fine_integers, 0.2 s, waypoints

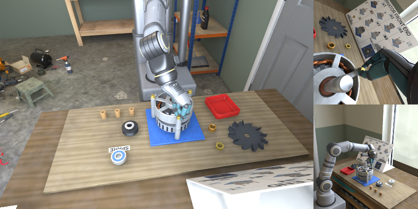R 534 -7 129, -2 -1 -100, 86 51 -2, 2, tips 13 29 104, 13 50 105, 6 38 53. Base. Camera 913 -127 527, -74 10 -67, 14 99 -1
53396,-731,12944,-15477,-27237,320,175,1283,2927,10437,1313,4958,10538,572,3765,5289,0,0,0

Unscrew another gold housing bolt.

53458,-622,12920,-5368,-30902,58,29,1367,4111,9975,1502,3735,10065,571,3784,5239,-15,-14,-6
